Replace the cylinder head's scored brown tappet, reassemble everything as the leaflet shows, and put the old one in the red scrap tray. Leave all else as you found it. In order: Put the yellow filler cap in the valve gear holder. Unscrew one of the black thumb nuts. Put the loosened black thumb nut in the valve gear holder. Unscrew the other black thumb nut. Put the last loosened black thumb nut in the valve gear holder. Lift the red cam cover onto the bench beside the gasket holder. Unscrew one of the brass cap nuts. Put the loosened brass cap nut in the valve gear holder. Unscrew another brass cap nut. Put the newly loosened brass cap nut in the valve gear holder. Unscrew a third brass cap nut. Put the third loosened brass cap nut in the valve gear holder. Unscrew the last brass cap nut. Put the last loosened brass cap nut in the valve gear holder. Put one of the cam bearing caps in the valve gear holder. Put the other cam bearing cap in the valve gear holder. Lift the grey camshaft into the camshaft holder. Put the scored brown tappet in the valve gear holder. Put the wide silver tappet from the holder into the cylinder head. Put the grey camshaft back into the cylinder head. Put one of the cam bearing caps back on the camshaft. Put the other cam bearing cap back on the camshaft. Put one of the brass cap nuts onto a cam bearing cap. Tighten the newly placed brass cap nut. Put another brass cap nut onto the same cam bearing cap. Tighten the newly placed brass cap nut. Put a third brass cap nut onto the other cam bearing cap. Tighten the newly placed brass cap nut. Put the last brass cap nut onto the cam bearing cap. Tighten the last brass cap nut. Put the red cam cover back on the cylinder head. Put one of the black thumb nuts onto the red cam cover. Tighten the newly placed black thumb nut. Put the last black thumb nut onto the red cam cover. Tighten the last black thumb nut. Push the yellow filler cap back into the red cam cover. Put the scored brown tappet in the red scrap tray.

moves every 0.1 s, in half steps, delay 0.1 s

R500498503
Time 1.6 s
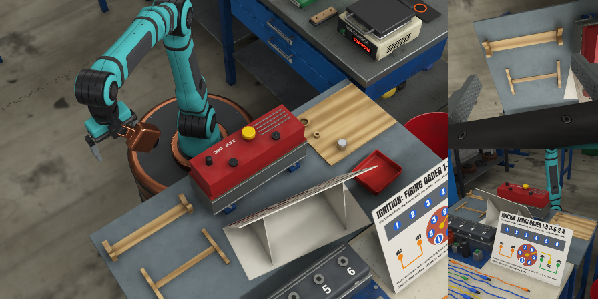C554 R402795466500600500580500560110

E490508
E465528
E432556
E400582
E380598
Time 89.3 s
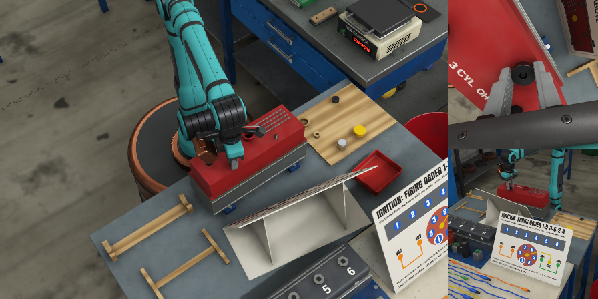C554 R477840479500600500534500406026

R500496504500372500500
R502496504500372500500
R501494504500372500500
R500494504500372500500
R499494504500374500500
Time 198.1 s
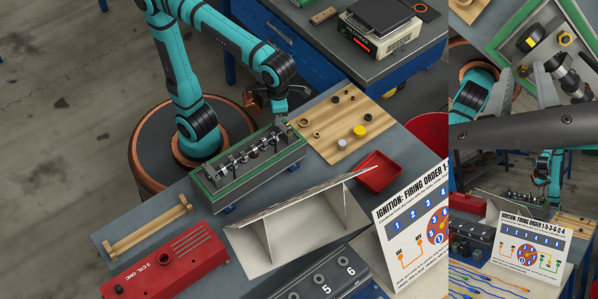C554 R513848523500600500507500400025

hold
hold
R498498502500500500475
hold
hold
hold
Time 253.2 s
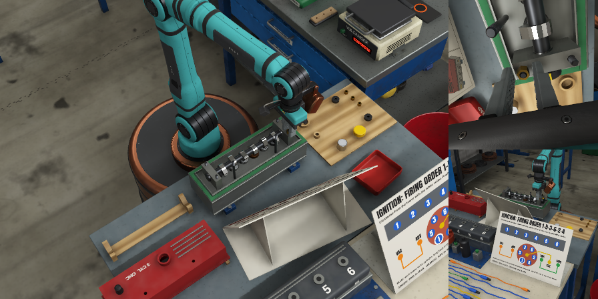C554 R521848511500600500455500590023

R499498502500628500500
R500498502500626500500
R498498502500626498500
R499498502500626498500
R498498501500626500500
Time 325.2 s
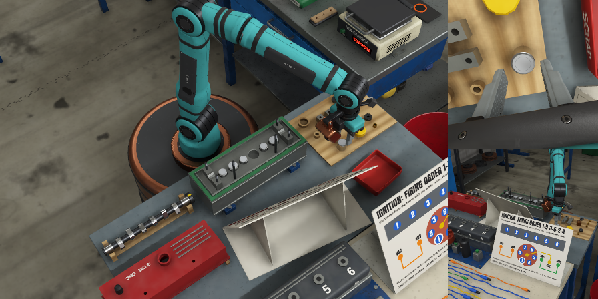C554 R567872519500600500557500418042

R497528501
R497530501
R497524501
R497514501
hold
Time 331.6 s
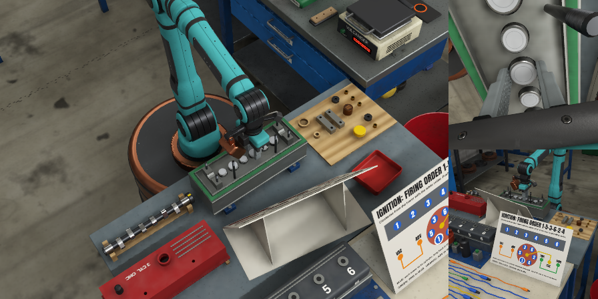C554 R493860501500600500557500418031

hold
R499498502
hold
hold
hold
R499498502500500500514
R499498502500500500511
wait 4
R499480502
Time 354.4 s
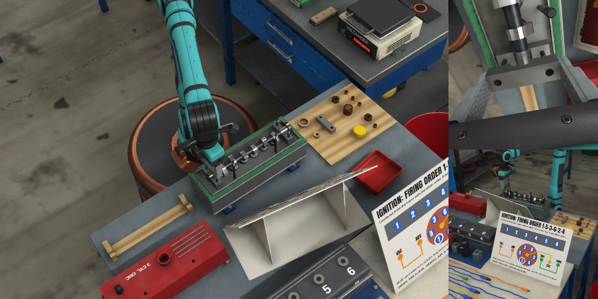C554 R460843479500600500556500417079

R499510502
R501510503
R501510503
R501510503
R499510502
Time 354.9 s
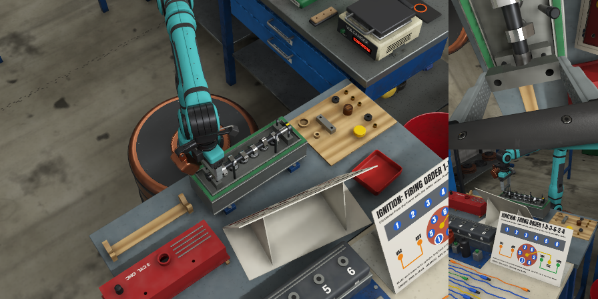C554 R460846479500600500556500417079

R499510502
R501510503
R501510503
R501510503
R499510502
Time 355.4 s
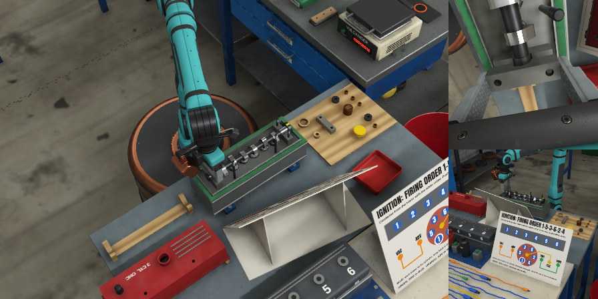C554 R460849479500600500556500417079

R499510502
R499510502
R501510503
R501510503
R501510503
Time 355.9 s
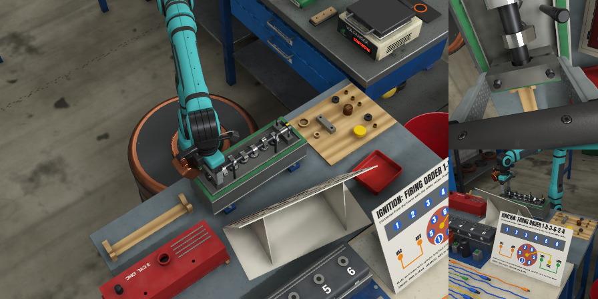C554 R460852479500600500556500417079

hold
hold
R499500502500500500514
R499500502500500500512
hold
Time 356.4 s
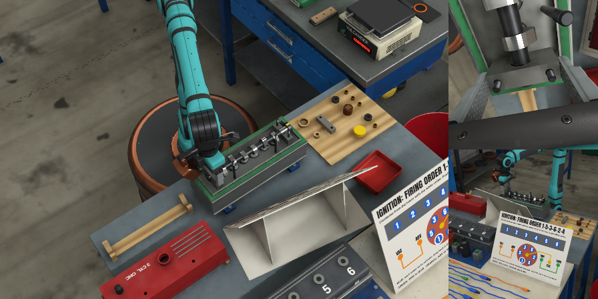C554 R460853479500600500556500417091

hold
R501498503
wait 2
R499478502
R501456503
R506424506
R514404514
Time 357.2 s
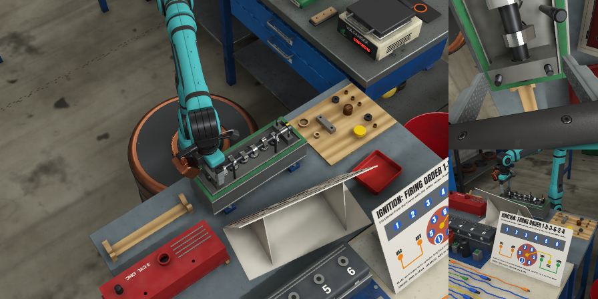C554 R460848479500600500556500417091

R535396526
R559402542
R580424556
R595448566
R603472572
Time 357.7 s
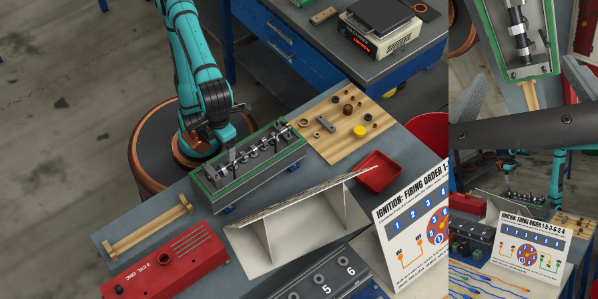C554 R474827488500600500556500417091

R607488574500500500503
R608504575
R608516575
R607524574
R605530573
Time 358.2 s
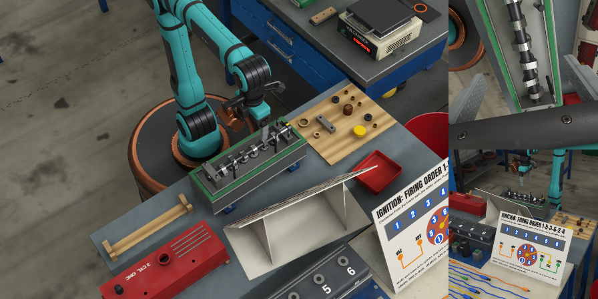C554 R496828503499600500556500417094

R605536570
R603542569
R600548570
R600550570
R598554569
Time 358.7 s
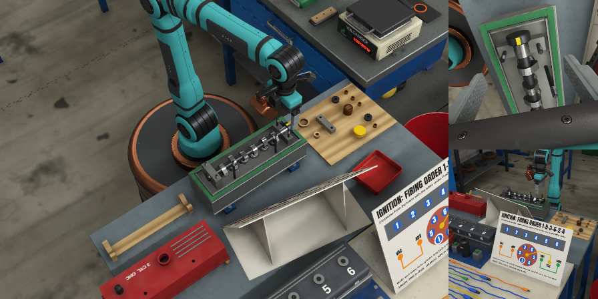C554 R519837518499600500556500417094

R597558567
R594564565
R592570564
R589574562
R585580560
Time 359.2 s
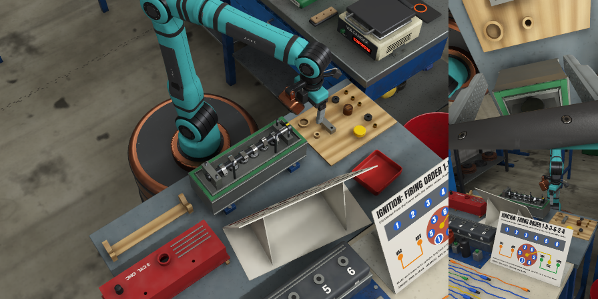C554 R543852534499600500556500417094

R577588554
R565592546
R544584532
R524566518
R509540508
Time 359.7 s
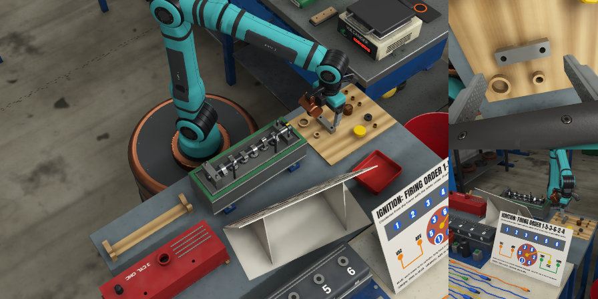C554 R557871543499600500556500417094

hold
R497502501
hold
hold
hold
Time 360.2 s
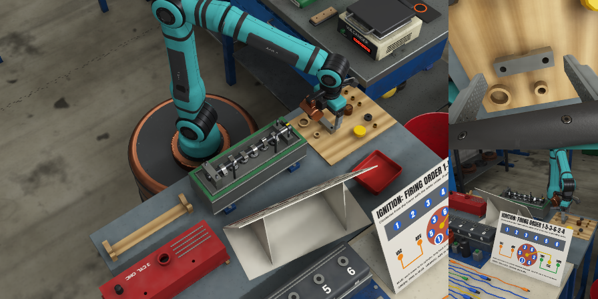C554 R557874543500600500556500417094

hold
R497498501
R496498499
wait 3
R497510501
R498524499
R498538499
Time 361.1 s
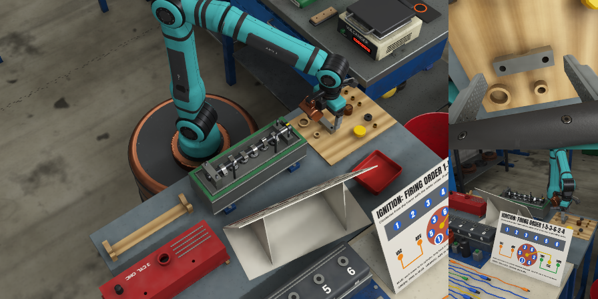C554 R557875543500600500556500417094

R499540502
R499532502
R499518502
R497508501
hold
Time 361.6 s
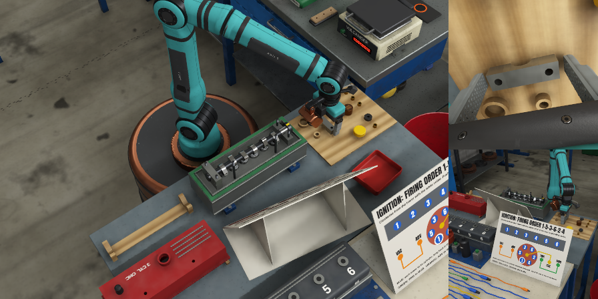C554 R557882543500600500556500417094

hold
R497496501498500499460
R497496501498500499460
R497498501501500498460
R498498499501500498490
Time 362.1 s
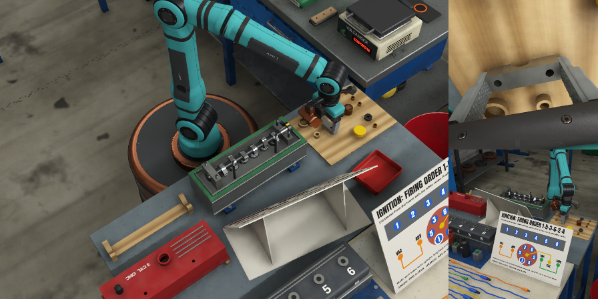C554 R557882543500600499556500417079

R498498499500500500490
R499498502500500500490
hold
hold
hold
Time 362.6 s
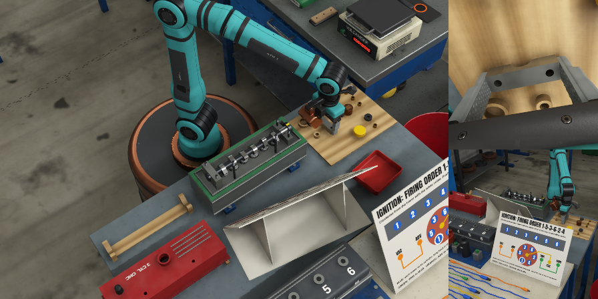C554 R557882543500600500556500417079

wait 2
R496478499
R491458496
R476428486
R459410475
R441400465
R433400460
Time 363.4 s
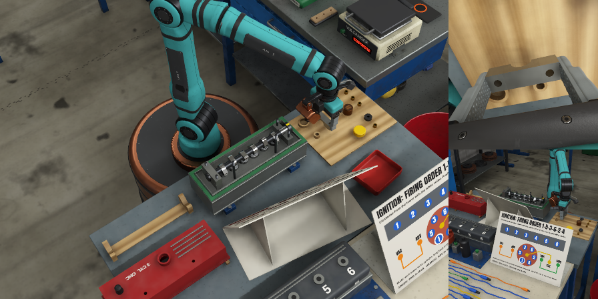C554 R553872541500600500556500417079

R426404455
R424408451
R421414449
R418418450
R415424447
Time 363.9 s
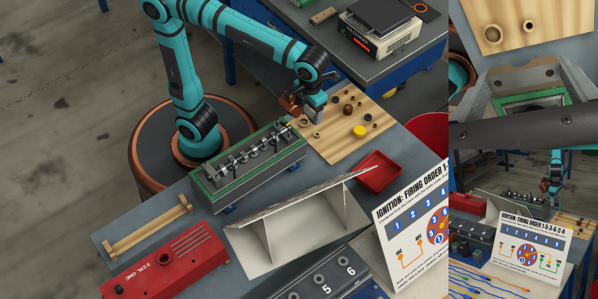C554 R537851530501600501556500417079

R413434446
R423456450
R437482460
R459508475
R479526488
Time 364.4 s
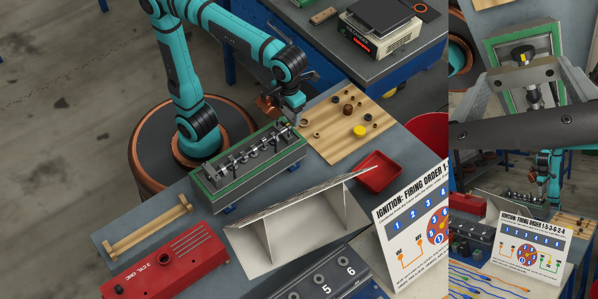C554 R520839519501600501556500417079

R492524497
hold
hold
hold
hold
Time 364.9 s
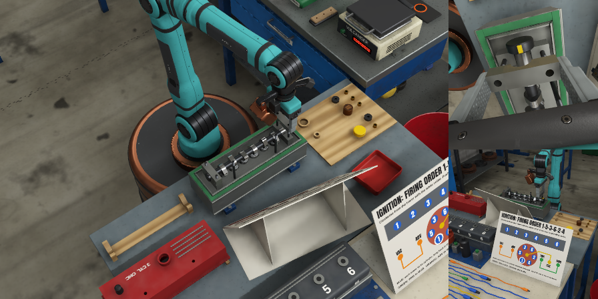C554 R517843517500600500556500417079

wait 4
R499500504
R499504504
R499508502
R499510502
R499512502
R499510502
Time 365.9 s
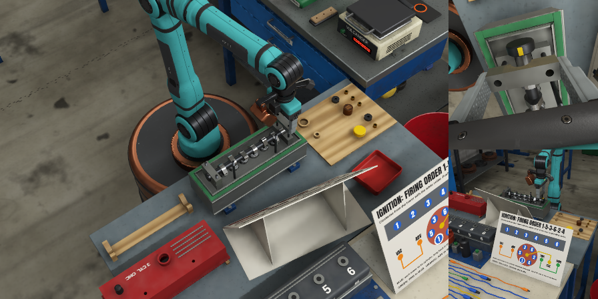C554 R517844517500600500556500417079

R499510502
R499512502
R499510502
R499510502
R499510502
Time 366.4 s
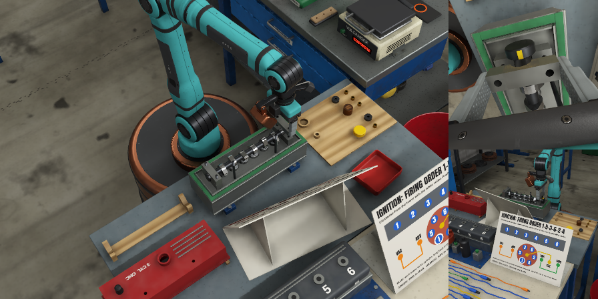C554 R517848517500600500556500417079

R499512502
R499510502
R499510502
R499510502
R499510502
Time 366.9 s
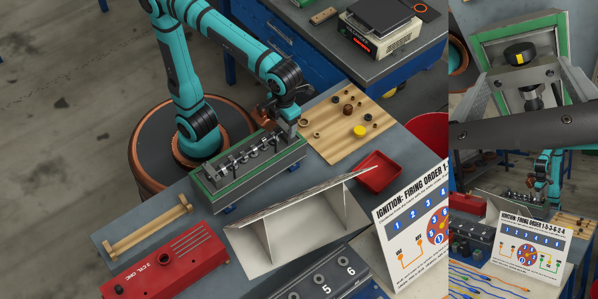C554 R517850517500600500556500417079

R499510502
R499510502
R499508502
R499504502
hold
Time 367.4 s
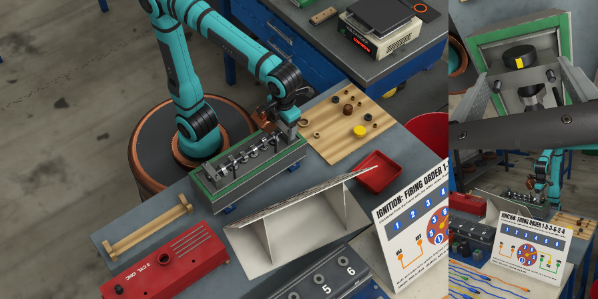C554 R517853517500600500556500417079

hold
R499498502
hold
hold
hold
R499498502500500500514
R499498502500500500512
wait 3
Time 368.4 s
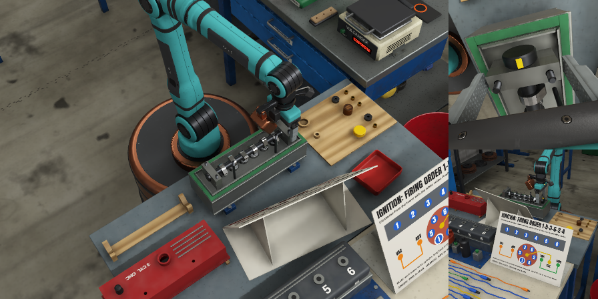C554 R517853517500600500556500417091

hold
R499480502
R501462503500498500500
R504446505500486500500
R509444508500472500500
R522450518500462500500
R536458526498458499500
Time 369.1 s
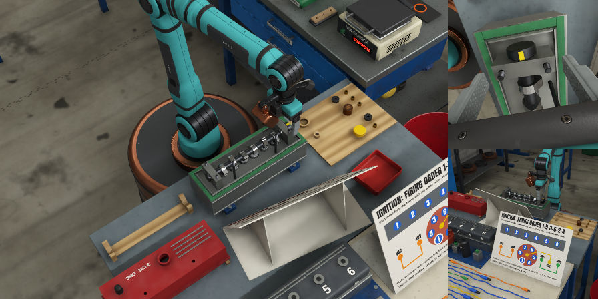C554 R518845518500600500562500422091

R551472536500456500500
R562482543500456500500
R574494550500456500500
R580504556500456500460
R589514560502454499460
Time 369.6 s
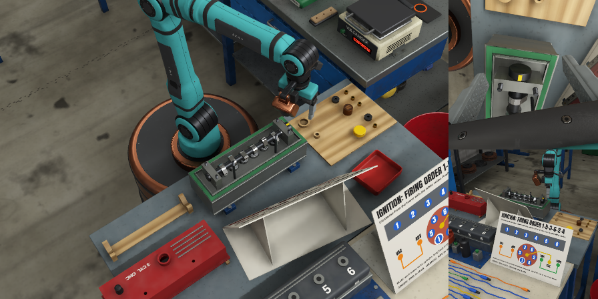C554 R530839526500600500585500447091

R595522565502454499460
R599530568501456497464
R600538569499456498500
R600544568501456498500
R599548568502456498500
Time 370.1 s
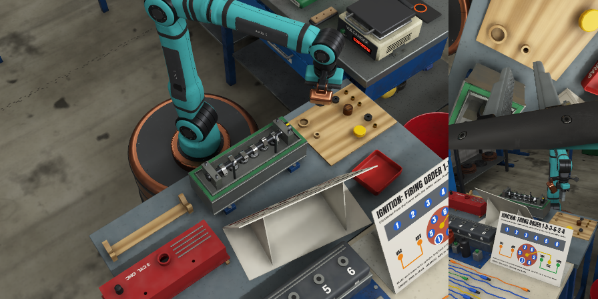C554 R552845540500600499598500480025

R597552566502458500500
R594556565500456498500
R589560559500456498500
R582562555500456498500
R572562548502456498500
